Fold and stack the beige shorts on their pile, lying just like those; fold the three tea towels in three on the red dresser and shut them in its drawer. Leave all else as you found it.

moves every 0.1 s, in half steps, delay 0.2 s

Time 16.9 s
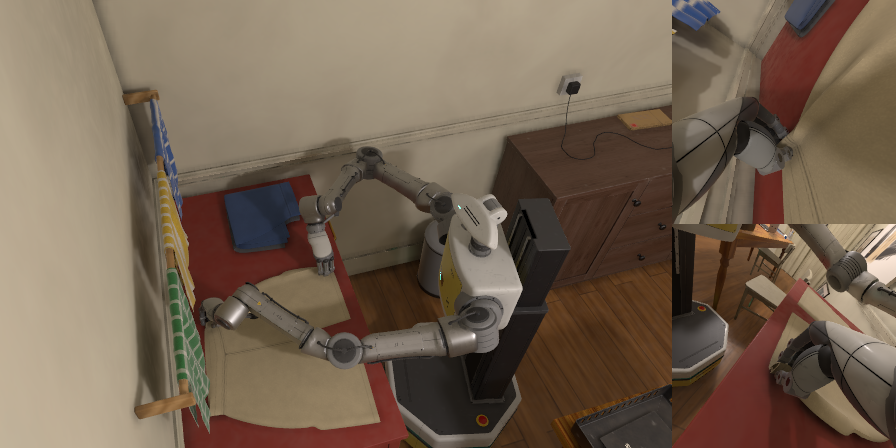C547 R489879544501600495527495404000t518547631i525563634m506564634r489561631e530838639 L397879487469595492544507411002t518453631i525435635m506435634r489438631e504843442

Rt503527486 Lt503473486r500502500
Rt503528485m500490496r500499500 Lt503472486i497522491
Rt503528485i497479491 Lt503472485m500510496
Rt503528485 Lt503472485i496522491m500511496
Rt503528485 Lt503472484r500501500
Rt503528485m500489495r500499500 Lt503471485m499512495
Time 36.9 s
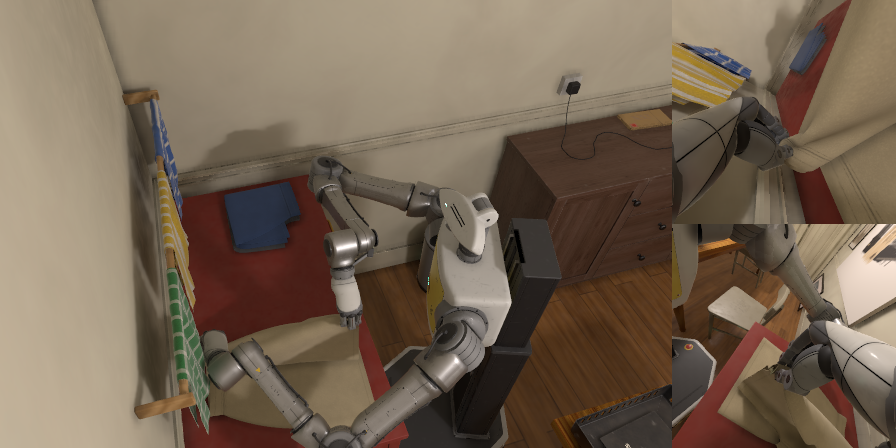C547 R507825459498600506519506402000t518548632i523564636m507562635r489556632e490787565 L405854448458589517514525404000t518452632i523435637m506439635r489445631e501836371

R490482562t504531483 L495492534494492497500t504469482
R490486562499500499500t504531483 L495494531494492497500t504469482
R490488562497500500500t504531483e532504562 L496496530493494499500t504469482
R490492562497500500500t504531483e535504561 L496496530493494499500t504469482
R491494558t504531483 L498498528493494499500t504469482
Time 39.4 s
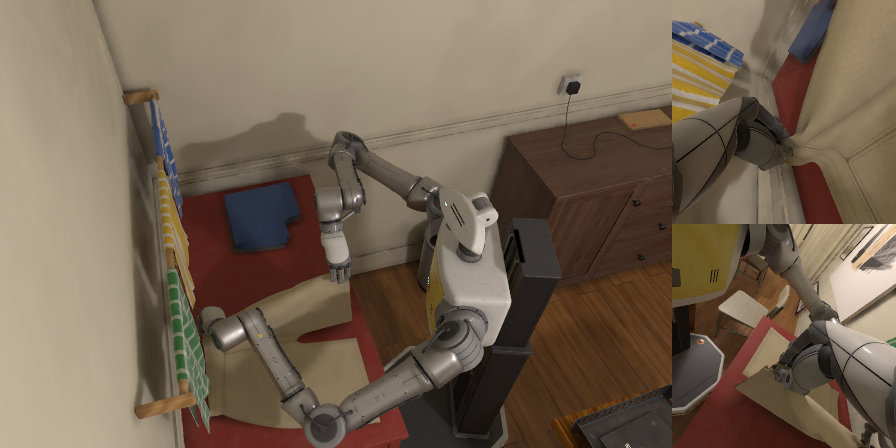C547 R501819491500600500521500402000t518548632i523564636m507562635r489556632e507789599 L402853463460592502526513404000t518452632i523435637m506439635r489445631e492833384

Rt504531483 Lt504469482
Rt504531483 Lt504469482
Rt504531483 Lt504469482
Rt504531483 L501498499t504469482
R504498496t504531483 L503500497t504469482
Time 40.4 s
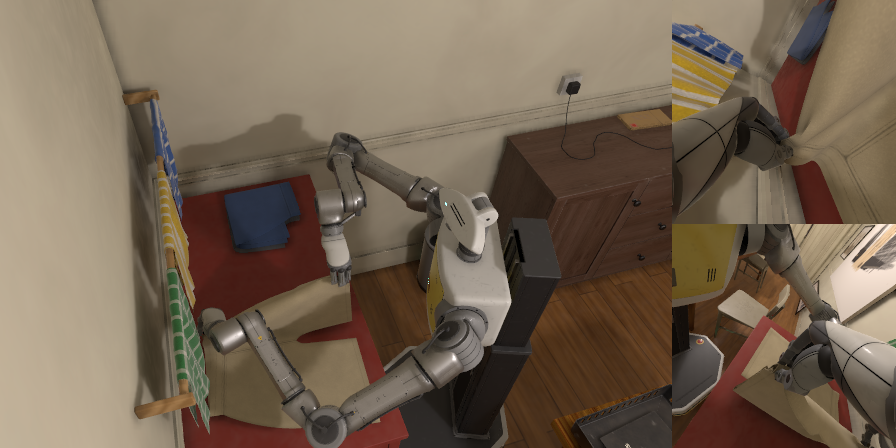C547 R502820489500600501521501402000t518548632i523564636m507562635r489556632e506789597 L403853462460592504524514404000t518452632i523435637m506439635r489445631e493833383

R512516453504502501500t504531483 L507508476507508501500t504469482
R513518452504502501500t504531483 L508508477507510501500t504469482
R513520452t504531483 L508510477507510501500t504469482
R512522453503502503500t504531483 L505510477507508504500t504469482
R510526455503502503500t504531483 L505510480506506503500t504469482
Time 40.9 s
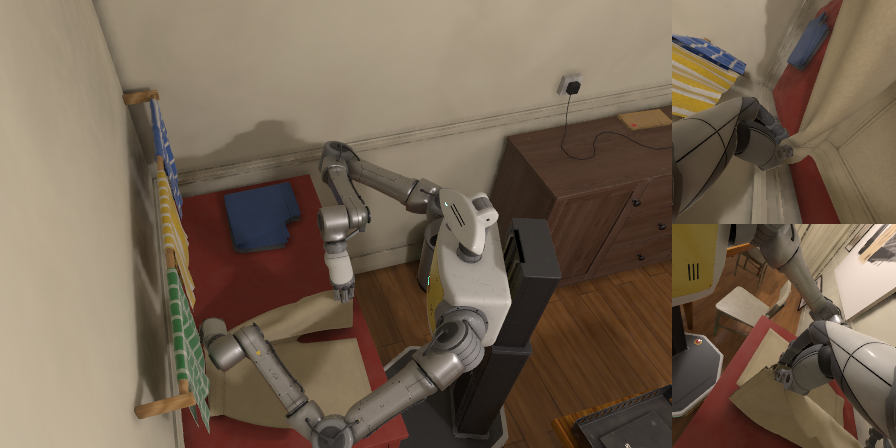C547 R504824477500600505519505402000t518548632i523564636m507562635r489556632e499789586 L404856456459590512517521404000t518452632i523435637m506439635r489445631e496836378

R512528456504502501500t504531483 L507512481506506503500t504469482
R512532459t504531483 L505510483506504503500t504469482
R510534460501502501500t504531483 L505512483504504501500t504469482
R509534459501502501500t504531483 L504512484504506501500t504469482
R509536459503502503500t504531483 L504512484504506501500t504469482
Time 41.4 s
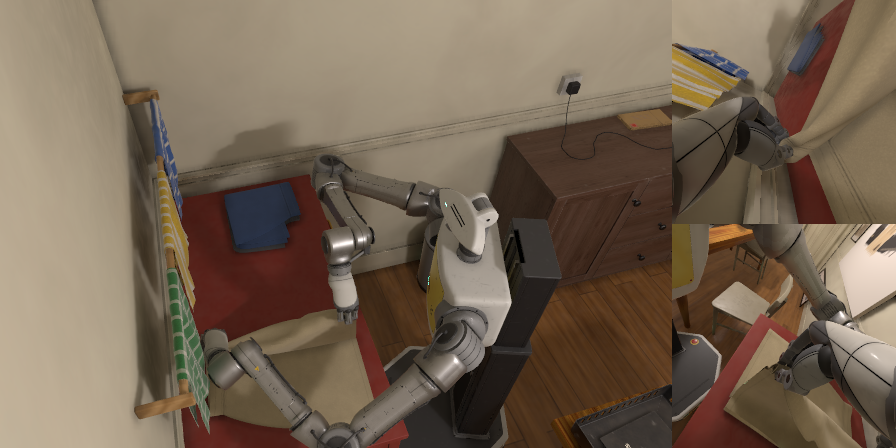C547 R506832465499600509518509402000t518548632i523564636m507562635r489556632e492791572 L405859451457588520511527404000t518452632i523435637m506439635r489445631e500839374

R509538462t504531483 L504510484504506501500t504469482
R511538463501500501500t504531483 L504510487506506503500t504469482
R511538463503502500500t504531483 L504512487506504503500t504469482
R512538462504502501500t504531483 L504512487504504501500t504469482
R512538462t504531483 L505510486504506501500t504469482
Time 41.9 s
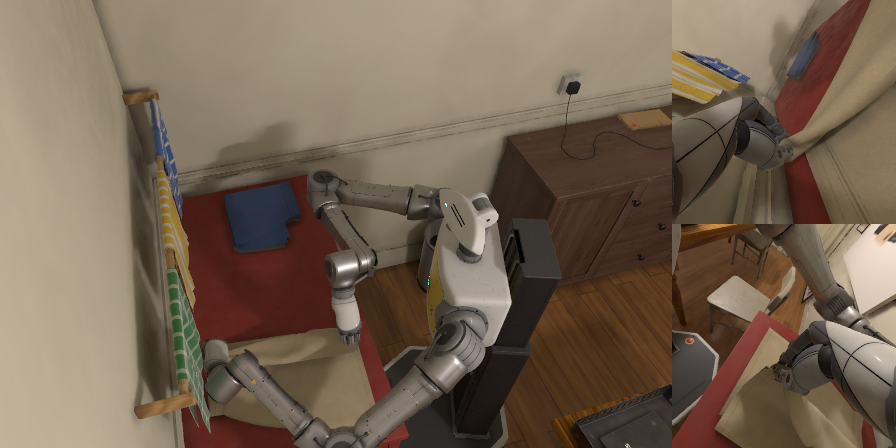C547 R508842454499599512517512402000t518548632i523564636m507562635r489556632e488796560 L405863447457586526505531405000t518452632i523435637m506439635r489445631e503841372

R512536462503502503500t504531483 L505510486504506501500t504469482
R512536462t504531483 L505512486504504501500t504469482
R512534462504500501500t504531483 L505512486504504501500t504469482
R512534462504500501500t504531483 L505510486504504501500t504469483
R512536462504500501500t504531483 L504510484504504501500t504469483
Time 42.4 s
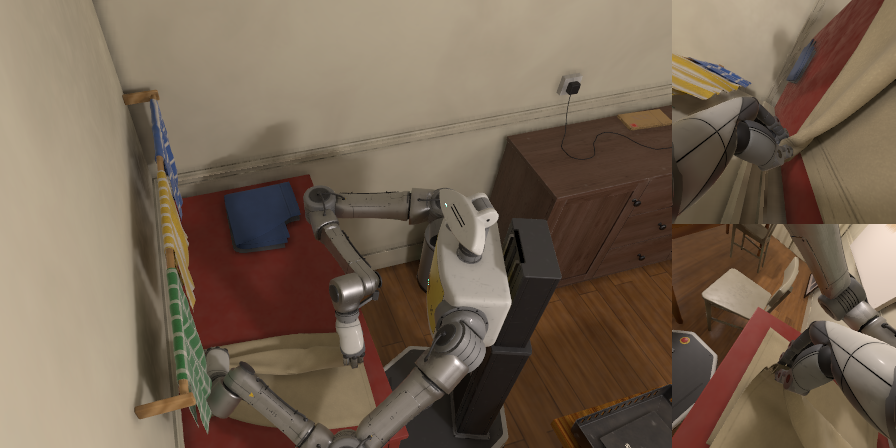C547 R511853443498599516515516402000t518548632i523564636m507562635r489556632e486802546 L406867443457585532500536407000t518452632i523435637m506439635r489445631e505843371

R512536462t504531483 L505510486504504501500t504469483
R512534462503502503500t504531483 L504510487504502501500t504469482
R513534463504502501500t504531483 L504510487504502501500t504469482
R513534463504500501500t504531483 L505510486504504501500t504469482
R512534464t504531483 L505510486503504503500t504469483
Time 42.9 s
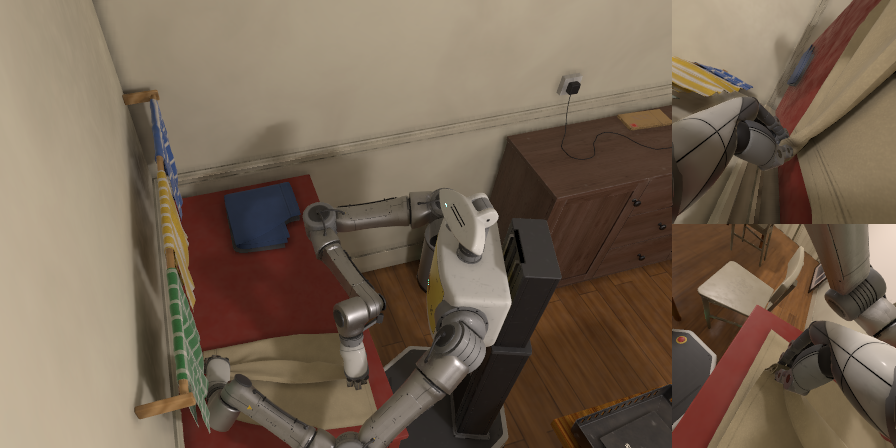C547 R513863432497598520514521403000t518548632i523564636m507562635r489556632e487807532 L407870439457583537497540408000t518452632i523435637m506439635r489445631e507846370

R512530467501502501500t504531483 L504508490503504503500t504469483
R511524474501502501500t504531483 L504506493t504469483
R508518480501500501500t504531483 L503504494503502500500t504469483
R507512487501500501500t504531483 L504502496t504469483
R505506491t504531483 L501500499t504469483
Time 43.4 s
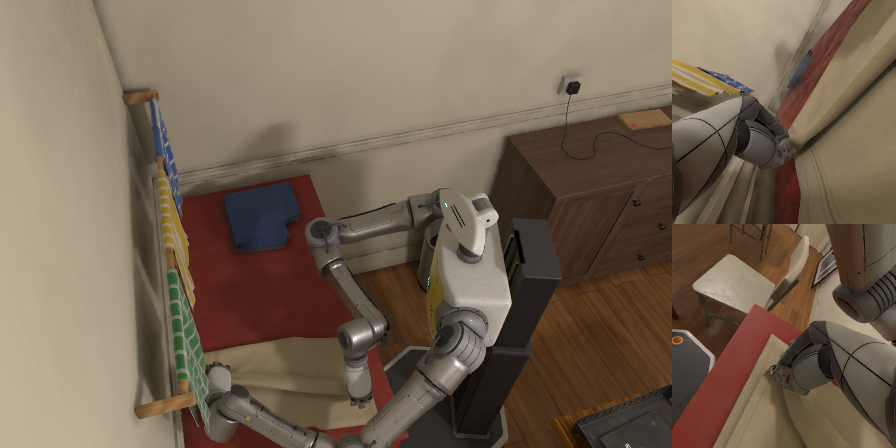C547 R515871423497597524513524404000t518548632i523564636m507562635r489556632e489811521 L408873435457581541494542410000t518452632i523434637m506439635r489445631e508848370

Rt504531483 L501498501t504469482
Rt504531483 Lt504469482
Rt504531483 Lt504469483
Rt504531483 L501498501t504469483
Rt504530483 Lt504470483
Rt502521489i500481492m499492496r499503500 L501496501t502479490i499521492m500507496r500497500
Rt500505498i501490497m499496499r499505500 L503494500t500495498i500512496m500504498r500495500
R504496501t498490502i501501499m500504500r500509500 L503494500t498510502i501502499m500497500r500491500
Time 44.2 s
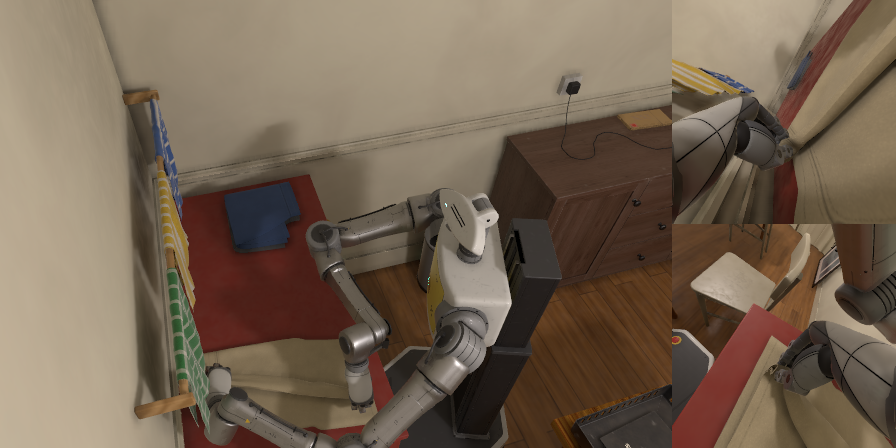C547 R516873422497597524513524404000t518547632i523564636m507562635r489556632e489812518 L408874435458581542493543410000t518452632i523434637m506439635r489445631e509848370

Rt498491502i499499500m500501500r500505500e499492501 L503494500t498509502i499504499m500501500r500495500
R501496501t498488502i500504500m500505500r500506500 L501494501t498511502i500500499m500497500r500494500
R501496501t499494501i500502500m500501500r500502500 L501492501i500501499m500499500r500499500
R501496501t499495500i500505500m500504500r500505500 Lt499508500i500496499m500496500r500496500
R501496501t500499500i500501500m500501500r500501500 L503494500t500500499i500499500m500500499r500499500
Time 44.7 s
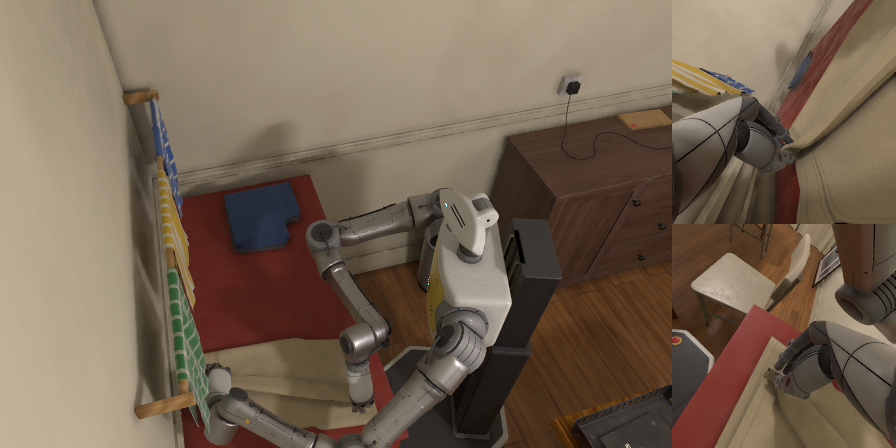C547 R516872422497597524513524404010t516538634i525563636m506564635r489564631e489811518 L408873434458580542493543410008t516462634i525437636m506437636r489437631e509848370

R501496501t500497500i500504500m500504500r500504500 L503494500t500501499i500496500m500497499r500496500
R503496500t500499500i500501500m500501500r500501500 L504494501t500499500m500498500r500498500
R503496500t499496500i500505500m500505500r500505500 L504494501t499503500i500494500m500494500r500495500
R501496501t500499500i500501500m500501500r500501500 L503494500t500501500i500497500m500497500r500498500
R501496501t499496500i500504500m500504500r500504500 L503494500t499504500i500495500m500495500r500495500
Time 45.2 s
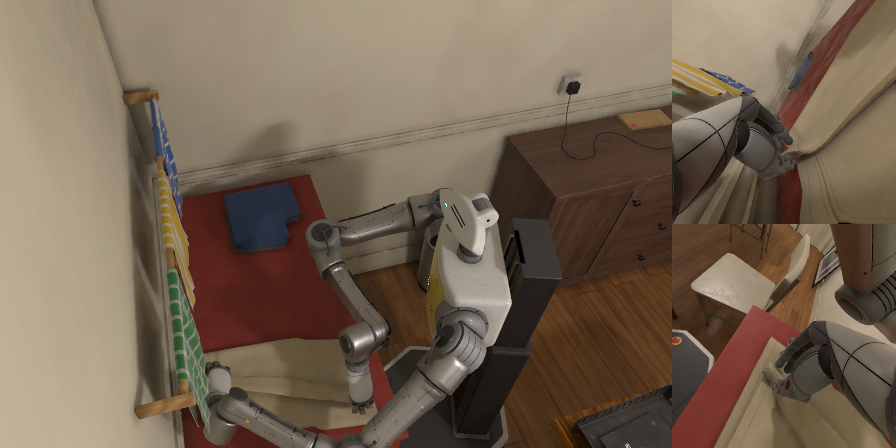C547 R516872421497597524513524404020t516533634i525568635m506568635r489569631e489811518 L408872434458580542493543410017t516467634i525434635m506433635r489433631e509847370

R501494501t500499500i500501500m500501500r500501500 L503494500t500501500i500499500m500499500r500498500
Rt499496500i500504500m500504500r500505500 L503494500t499505500i500496500m500496500r500495500
R503494500t500499500i500501500m500501500r500501500 L503490500t500502500i500499500m500499500r500499500
R504484501t499496500i500504500m500504500r500504500 L504480498t499505500i500495500m500495500r500496500
R503472503t499494500i500506500m500506500r500506500 L506470494t499506500i500493500m500493500r500494500e496482490
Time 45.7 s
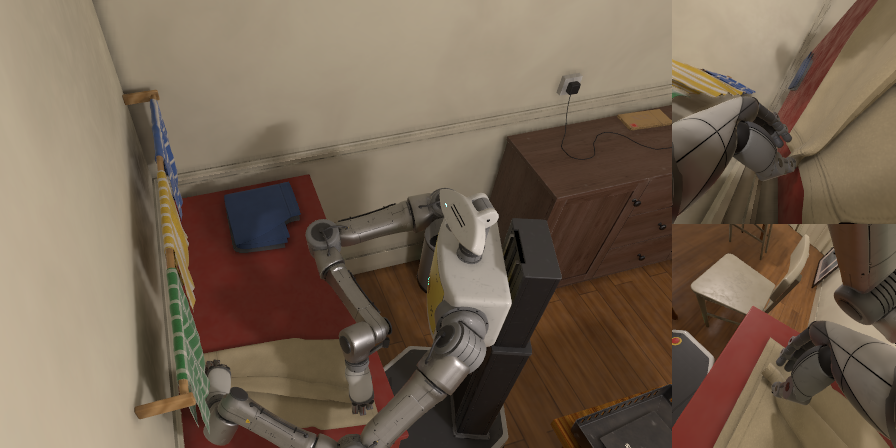C547 R516871421497597524513524404027t515529634i525572635m506572635r488573632e489810518 L408871434458581541493543410026t515470634i525428635m506428635r489427631e509847369

R502464504t499491500i500510500m500509500r500509500 L508464491t498509500i500490500m500490500r500490500
R500462506t498490500i500511500m500510500r500510500 L511464491t498510499i500490500m500490500r500489500
R500468506 L510470493r500493500
R500476506m500504500 L508478497t499504500
R502486504i500501500
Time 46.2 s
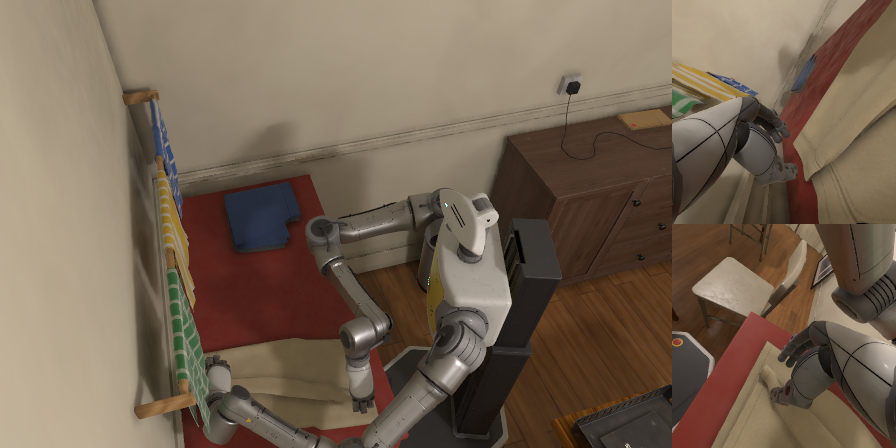C547 R516864422497597524513524404046t514520634i525583635m506582635r488583632e489806518 L409864432457581541493543410047t514480634i525417635m506417635r489417631e509843366

L503496500
L503498500
hold
R500498503
R496498507497500500500 L507496504497500497500
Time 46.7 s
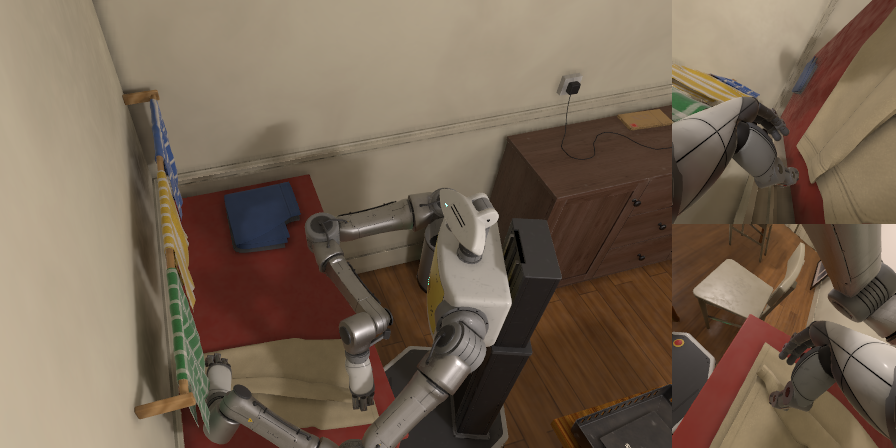C547 R516861422497597524513524404054t513516634i525586635m506586635r488586632e488804519 L410861431458581541493543410054t513484634i525414635m507414635r489414631e510843364

R490498513494502500500 L510496507493500496500
R483500520490504499500 L516496510487498496500
R474500527486504500500 L523496514484498493500
R467500535482504499500 L530498518477498489500
R461502538479506499500 L534498519471496486500
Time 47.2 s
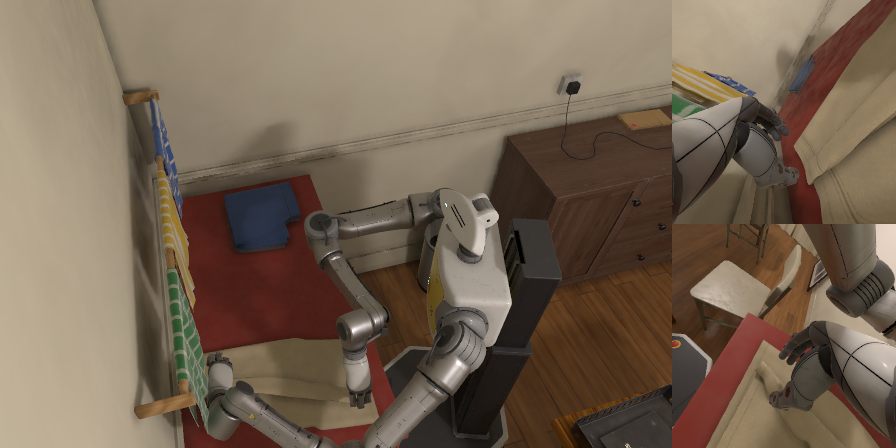C547 R513861424497598520512520403054t513516634i525586635m506586635r488586632e488806523 L412861431459584537495539408054t513484634i525414635m506414635r489414631e510841363

R461504535476508499500 L536500520469496487500
R462508530474510498500 L537502519467496485500
R465510528473508499500 L537506519467496485500
R469512523473508499500 L533508518467496485500
R473514516474508498500 L531510516467496485500
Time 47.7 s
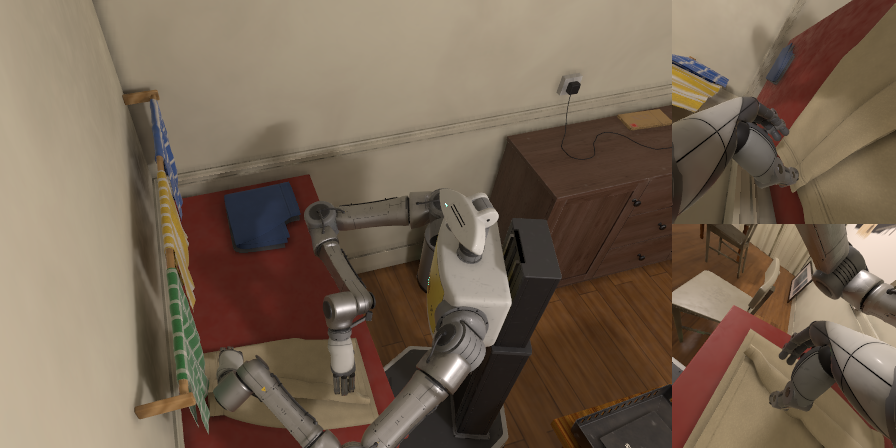C547 R503862432499600500506500400054t513516634i525586635m506586635r488586632e488817544 L421863435469594513502514401054t513484634i525414635m506414635r489414631e508834361

R476518508476508499500 L530512515469498484500
R480524500482506499500 L529518511477498489500
R484530496489504500500 L527526504486498495500
R491534492 L524534495
R497534492 L520534494
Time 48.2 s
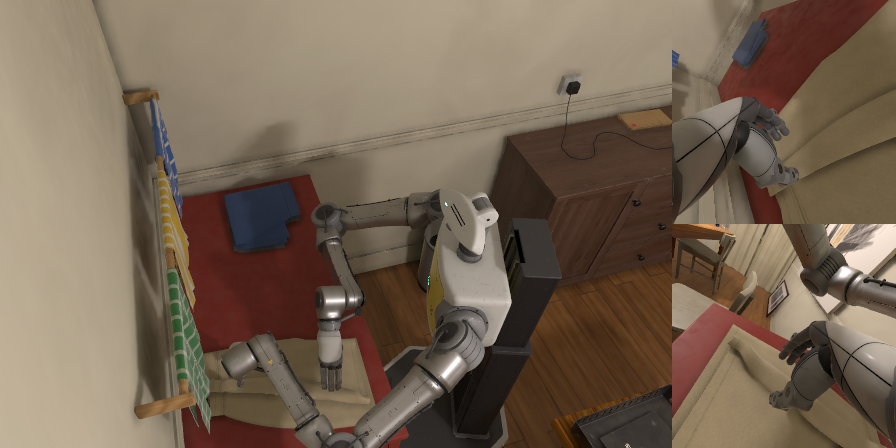C547 R496867434500598478499478402054t513516634i525586635m506586635r488586632e494832557 L429867438482597485505486401054t513484634i525414635m506414635r489414631e502828365

R498526493 L514526494
R501516496 L510516496
R501508499 L506506500
hold
hold
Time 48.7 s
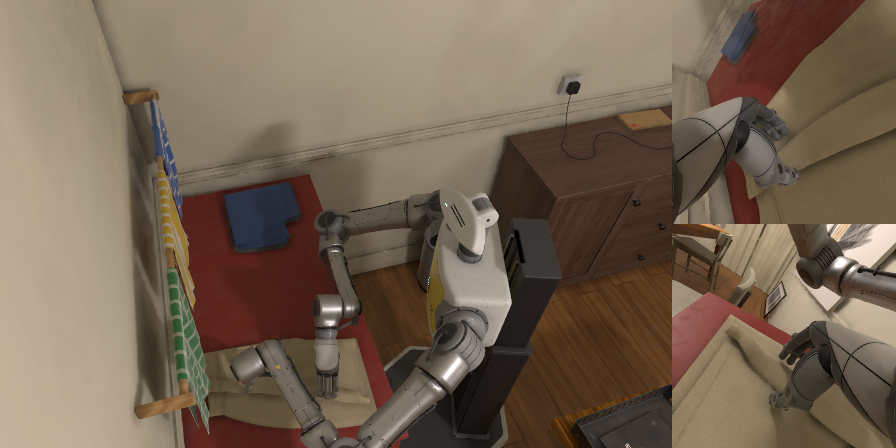C547 R494875432500597476498476403054t513516634i525586635m506586635r488586632e496838556 L433875436483597483505483402054t513484634i525414635m506414635r489414631e505832363

hold
R501496499 L501498499
R501496496 L501498496
R501498490 L501496490
R503500486 L503496486
R502498480 L502498480
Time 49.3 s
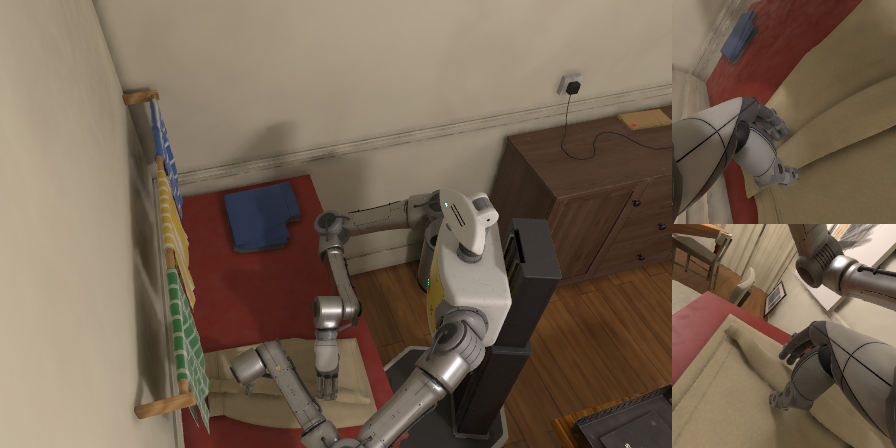C547 R494875431500597476498476403054t513516634i525586635m506586635r488586632e496839555 L433875435483597483505483402054t513484634i525414635m506414635r489414631e505832363

R501498476 L501498476
R499498472 L499498472
R499498469 L499498469
R501498467 L499498466
R501498467 L499498466
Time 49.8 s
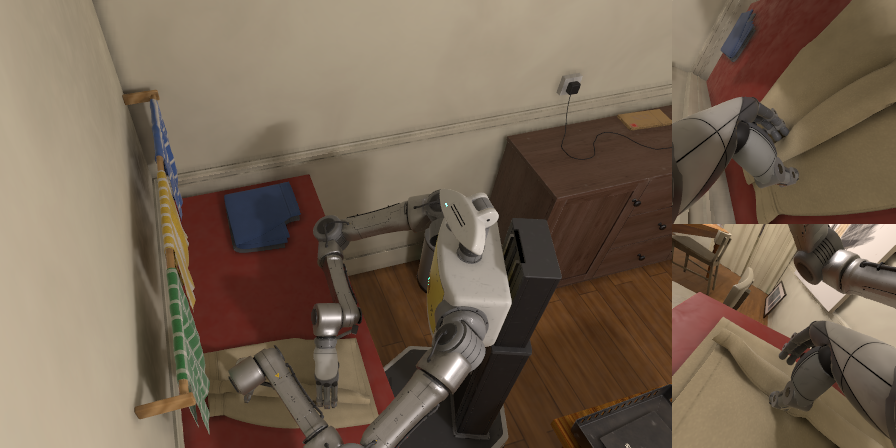C547 R493875424500597476498476403054t513516634i525586635m506586635r488586632e495839549 L433875428483597483505483402054t513484634i525414635m506414635r489414631e508831360

R499498469 L501498467
R499498469 L499498469
R501496467 L499496469
R501496467 L501496467
R501498467 L501498467
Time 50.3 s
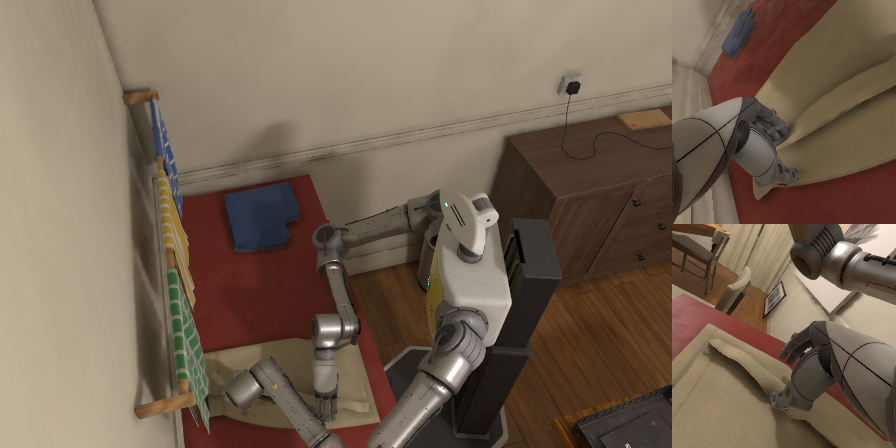C547 R493875415500597476498476403054t513516634i525586635m506586635r488586632e495839540 L432875419483597483505483402054t513484634i525414635m506414635r489414631e511829355

R499498469 L499498469
R499496469 L499496469
R499496469 L501496467
R501496467t500500499 L501494467
R501494467 L499492469
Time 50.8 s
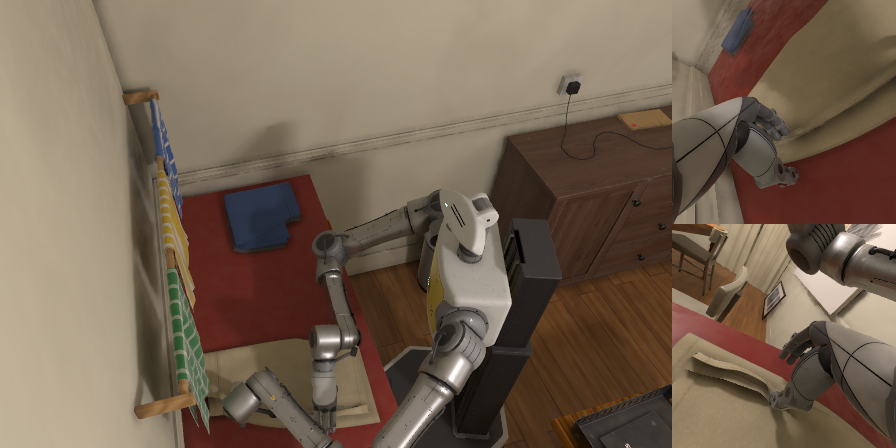C547 R492875406500597476498476403055t513515634i525586635m506586635r488586632e495838531 L432875410483597483505483402054t513484634i525414635m506414635r489414631e514827352

R499488469t500501499 L499486469e503484491
R501482473 L499482472
R501478479 L501478479
R501474484t500500501 L501474484
R501472490 L501472490
